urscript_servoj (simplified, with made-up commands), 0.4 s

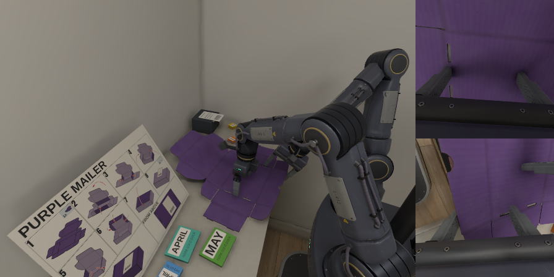R joints -12 10 22 134 -58 40 -14, 356 -110 22, 42 0 -91, 91 -1 42, 81. L joints -35 39 -8 92 -16 59 38, 453 13 15, 2 0 -100, 0 -100 0, 110. Torso joints 351. Base. Camera 261 641 628, 40 -74 -54, -88 -48 0
right: servoj([-0.2110, 0.1686, 0.3820, 2.3445, -1.0039, 0.7045, -0.2404])
right: rq_move(67)
left: servoj([-0.6164, 0.6731, -0.1340, 1.6048, -0.2722, 1.0367, 0.6598])
left: rq_move(0)
set_torso([0.351])
set_base([0.000, 0.000, 0.0000])

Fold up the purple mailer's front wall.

right: servoj([-0.0809, 0.0652, 0.3785, 2.2095, -0.6444, 0.6528, -0.7365])
right: rq_move(70)
left: servoj([-0.6090, 0.6850, -0.1329, 1.6243, -0.2728, 1.0113, 0.6529])
set_base([0.000, 0.000, 0.0002])
